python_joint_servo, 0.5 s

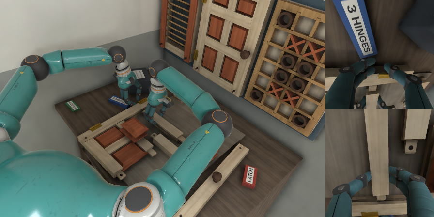R joints 119 49 -71 86 98 -97 -94, 553 -84 41, -1 -1 -100, -92 39 0, 32, tips 0 -25 145, 12 25 146, -12 25 147. L joints 122 50 -81 75 -74 75 30, 623 53 39, 10 -27 -96, 92 -34 19, 18, tips 0 18 146, 12 -17 147, -12 -17 146. Torso joints 369. Base. Camera -165 -346 742, 72 24 -65, 36 -93 6
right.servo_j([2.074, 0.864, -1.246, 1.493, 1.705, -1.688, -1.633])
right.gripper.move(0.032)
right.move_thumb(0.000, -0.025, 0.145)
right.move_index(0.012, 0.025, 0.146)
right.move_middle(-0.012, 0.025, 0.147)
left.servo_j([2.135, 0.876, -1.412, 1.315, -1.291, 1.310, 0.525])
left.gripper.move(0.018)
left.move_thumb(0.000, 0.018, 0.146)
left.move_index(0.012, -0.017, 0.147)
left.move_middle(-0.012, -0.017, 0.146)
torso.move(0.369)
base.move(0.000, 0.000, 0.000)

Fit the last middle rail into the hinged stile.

right.servo_j([2.070, 0.867, -1.246, 1.500, 1.696, -1.684, -1.643])
right.gripper.move(0.018)
right.move_thumb(0.000, 0.007, 0.129)
right.move_index(0.012, -0.002, 0.136)
right.move_middle(-0.012, -0.002, 0.136)
left.move_thumb(0.000, 0.018, 0.145)
left.move_index(0.012, -0.018, 0.147)
